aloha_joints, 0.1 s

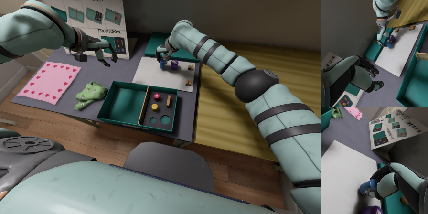R joints 86 12 -57 55 85 -66 15, 607 128 62, 0 0 -100, 53 85 0, 21, tips 13 22 104, 18 55 105, 3 56 105. L joints 31 98 -13 128 100 -66 48, 458 307 172, 0 1 -100, -94 35 1, 20, tips 13 -23 104, 18 -55 105, 4 -55 105. Torso joints 177. Base. Head 13 54. Camera 169 19 490, 38 13 -91, 22 -97 -5
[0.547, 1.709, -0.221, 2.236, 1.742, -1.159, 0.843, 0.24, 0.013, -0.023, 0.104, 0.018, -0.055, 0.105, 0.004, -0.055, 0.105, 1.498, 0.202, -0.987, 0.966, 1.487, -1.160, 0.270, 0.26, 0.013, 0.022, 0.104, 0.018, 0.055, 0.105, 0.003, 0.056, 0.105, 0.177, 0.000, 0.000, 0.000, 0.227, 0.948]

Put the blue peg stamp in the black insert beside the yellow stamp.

[0.546, 1.709, -0.221, 2.236, 1.742, -1.159, 0.843, 0.24, 0.013, -0.022, 0.105, 0.018, -0.055, 0.105, 0.004, -0.055, 0.105, 1.536, 0.224, -0.969, 1.000, 1.521, -1.219, 0.315, 0.07, 0.014, 0.039, 0.099, 0.017, 0.044, 0.102, 0.003, 0.048, 0.102, 0.177, 0.000, 0.000, 0.000, 0.227, 0.948]
